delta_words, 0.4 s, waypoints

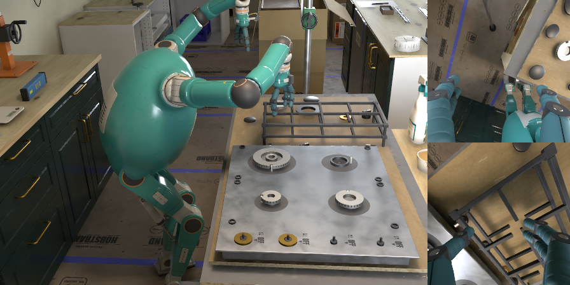R 216 730 1696, 1 100 0, 58 0 81, 84, tips 0 -51 145, 12 50 147, -12 50 147. L 103 638 2236, 0 100 1, 24 1 -97, 126, tips 0 75 145, 12 -74 147, -12 -74 147. Base. Camera 868, -2 45 89, 100 5 0

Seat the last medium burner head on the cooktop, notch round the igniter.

R right 7 down 4 away 87 ccw 2 open 1t500499500i500500500m500501500 L right 0 tipaway 0 B500500500
